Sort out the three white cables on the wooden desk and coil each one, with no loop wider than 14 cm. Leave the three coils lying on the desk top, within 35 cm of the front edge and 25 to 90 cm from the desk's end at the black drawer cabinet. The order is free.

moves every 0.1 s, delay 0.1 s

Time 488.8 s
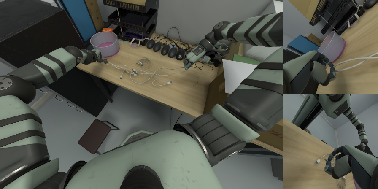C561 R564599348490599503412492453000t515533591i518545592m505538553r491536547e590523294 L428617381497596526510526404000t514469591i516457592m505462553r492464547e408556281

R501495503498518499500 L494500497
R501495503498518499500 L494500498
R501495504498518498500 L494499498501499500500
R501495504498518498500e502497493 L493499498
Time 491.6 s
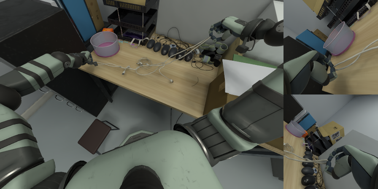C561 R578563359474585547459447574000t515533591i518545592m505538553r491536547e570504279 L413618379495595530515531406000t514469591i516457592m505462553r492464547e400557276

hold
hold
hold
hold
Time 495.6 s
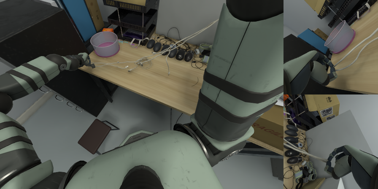C561 R588529358530591528495472596000t515533591i518545592m505538553r491536547e528504280 L411618374496595530515531406000t514469591i516457592m505462553r492464547e396556272

R507474496497512493500 L498499495
R507473497498512493500 L498499495
R507474497498512493500 L497499496
R506476497498511493500 L498499497
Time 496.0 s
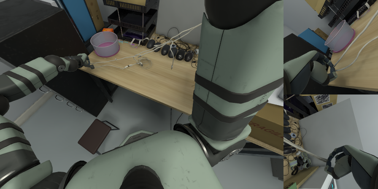C561 R592518357544588518510476596000t515533591i518545592m505538553r491536547e525505281 L410618373496595531515531406000t514469591i516457592m505462553r492464547e395556271

R504485497499507496500 L499499497
R502494498
hold
hold
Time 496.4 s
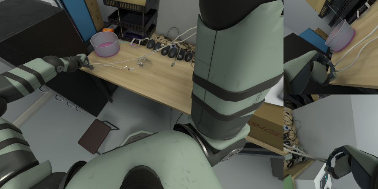C561 R593513356549586513517476596000t515533591i518545592m505538553r491536547e525505282 L409618372496595530515531406000t514469591i516457592m505462553r492464547e395556270

hold
hold
R501500499
R502500499499500500500
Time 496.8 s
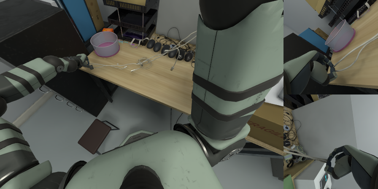C561 R593513356549586513517476596000t515533591i518545592m505538553r491536547e525505282 L409618372496595530515531406000t514469591i516457592m505462553r492464547e395556270

hold
R501500499
hold
hold
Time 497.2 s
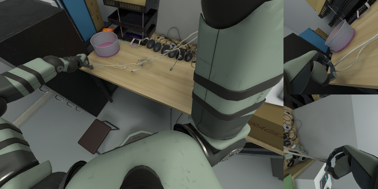C561 R593513356549586512517477596000t515533591i518545592m505538553r491536547e525505282 L409618372496595530515531406000t514469591i516457592m505462553r492464547e395556270

hold
hold
hold
hold
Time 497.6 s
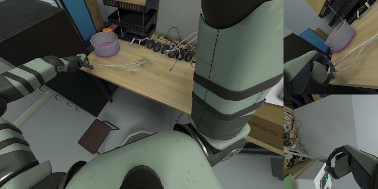C561 R593513356549586512517477596000t515533591i518545592m505538553r491536547e525505282 L409618372496595530515531406000t514469591i516457592m505462553r492464547e395556270

hold
R500498499501500500500
R499491501502501499500 L499500496
R498483504504503498500 L497500494
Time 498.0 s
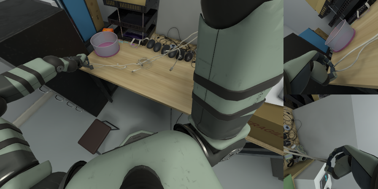C561 R593513356549586512517477596000t515533591i518545592m505538553r491536547e525505282 L409618372496595530515531406000t514469591i516457592m505462553r492464547e395556270

R498479505505503497500 L496500492
R498479505505503497500 L496500492
R498479504505503498500 L497500492
R498479505505503498500 L497500493e495504495
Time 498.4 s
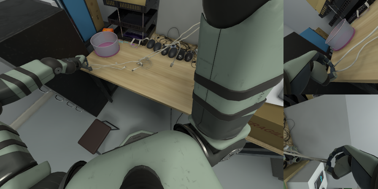C561 R592504359554583516520469593000t515533591i518545592m505538553r491536547e526505282 L408618369496595530515531406000t514469591i516457592m505462553r492464547e392556267

R497479505504502497500 L497500493
R497479505505502497500 L496501492
R497479505505502497500 L496500492
R497480505505502498500 L496500492
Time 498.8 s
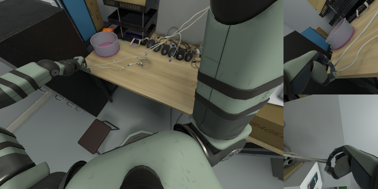C561 R591495362557580519522462590000t515533591i518545592m505538553r491536547e528504282 L406618366496595531515531406000t514469591i516457592m505462553r492464547e390556265

R497480505505502498500 L496500492
R498481504504501498500 L497500493
R499488502503500498500
R500496500
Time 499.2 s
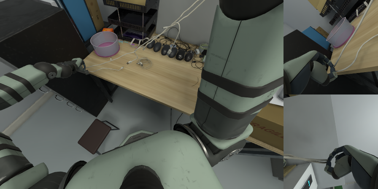C561 R590487364560577523523456587000t515533591i518545592m505538553r491536547e531504283 L405619364496595531515531406000t514469591i516457592m505462553r492464547e388556262

L500499499
hold
hold
hold
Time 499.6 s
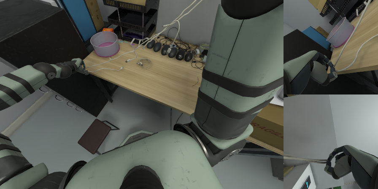C561 R589487364560576524522455587000t515533591i518545592m505538553r491536547e531504283 L404619364496595530515531406000t514469591i516457592m505462553r492464547e388556262

hold
R501499499
hold
hold
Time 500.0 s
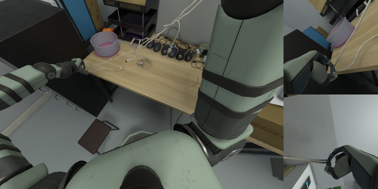C561 R590486364560576524522456587000t515533591i518545592m505538553r491536547e531504283 L404619364496595530515531406000t514469591i516457592m505462553r492464547e388556262

hold
hold
R501498498 L500500498
R501491498503500499500 L499501496
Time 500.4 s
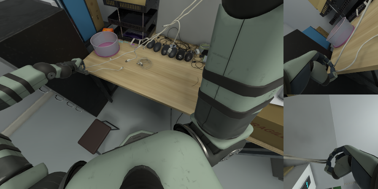C561 R590486364560576524522456587000t515533591i518545592m505538553r491536547e531504283 L404619364496595530515531406000t514469591i516457592m505462553r492464547e388556262

R502483498507500498500 L497502495
R502479498508499498500 L496503494
R501479498508499498500 L496504493
R502480498508499498500 L496503493
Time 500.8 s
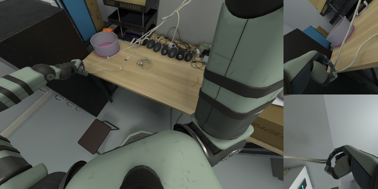C561 R590480364562572531520448583000t515533591i518545592m505538553r491536547e532503282 L403620362496595530515531406000t514469591i516457592m505462553r492464547e387557260

R502479498509499498500 L496503494
R504479498509498498500 L496503494
R504480497509498498500 L497504493
R504480496510498498500 L497503493
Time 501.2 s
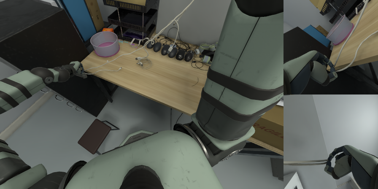C561 R591471364563566541517437576000t515533591i518545592m505538553r491536547e533502280 L401622359496595531515531406000t514469591i516457592m505462553r492464547e385557258

R504480496510498498500 L496503494
R504480496510498498500 L496503494
R504482497509498498500 L497503494
R503488498506499499500 L498501496
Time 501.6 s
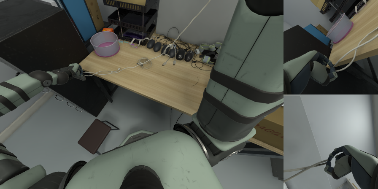C561 R592462364564557551513426566000t515533591i518545592m505538553r491536547e534502279 L400623357496595531515531406000t514469591i516457592m505462553r492464547e384558256

hold
L501499499
hold
hold
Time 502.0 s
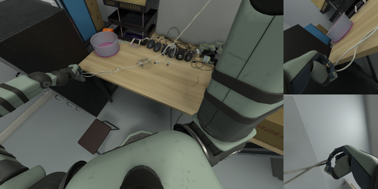C561 R593460364564555554512424564000t515533591i518545592m505538553r491536547e534501279 L399624356496595530515531406000t514469591i516457592m505462553r492464547e384558256

hold
hold
hold
hold
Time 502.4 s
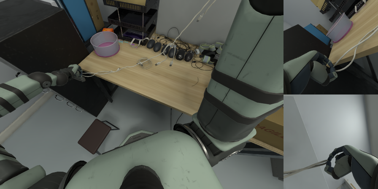C561 R593460364564555554512424564000t515533591i518545592m505538553r491536547e534502279 L399624356496595531515531406000t514469591i516457592m505462553r492464547e384558256

hold
hold
hold
hold
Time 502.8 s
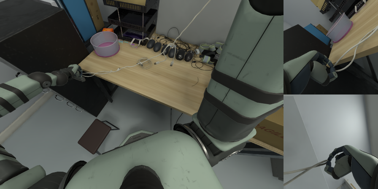C561 R593460364564555554512424564000t515533591i518545592m505538553r491536547e534501279 L399624356496595531515531406000t514469591i516457592m505462553r492464547e384558256

hold
hold
hold
hold
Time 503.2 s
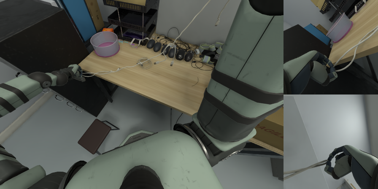C561 R593460364564555554512424564000t515533591i518545592m505538553r491536547e534501279 L399624356496595531515531406000t514469591i516457592m505462553r492464547e384558256

hold
hold
hold
hold
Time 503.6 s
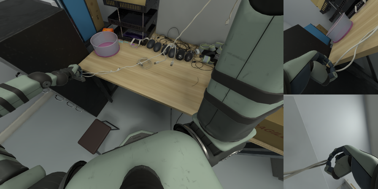C561 R593460364564555553512424564000t515533591i518545592m505538553r491536547e534501279 L399624356496595531515531406000t514469591i516457592m505462553r492464547e384558256

hold
hold
hold
hold
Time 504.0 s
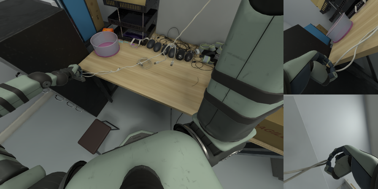C561 R593460364564555554512424564000t515533591i518545592m505538553r491536547e534501279 L399624356496595531515531406000t514469591i516457592m505462553r492464547e384558256

hold
hold
hold
hold
